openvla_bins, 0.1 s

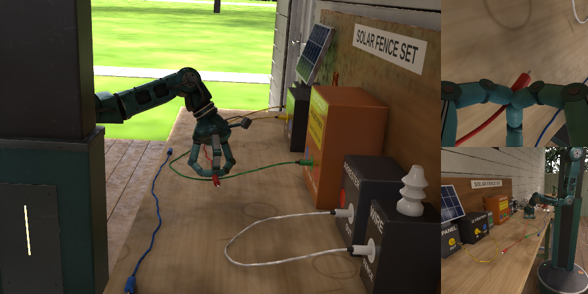R -14 71 1118, 8 94 -32, -76 -15 -63, 2, tips 0 -11 136, 5 3 133, -10 6 136. Base. Camera 469, 5 -95 -32

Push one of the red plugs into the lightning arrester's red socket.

133 128 124 125 121 126 0 128 128 128 128 128 128 128 128 128 128 128 128
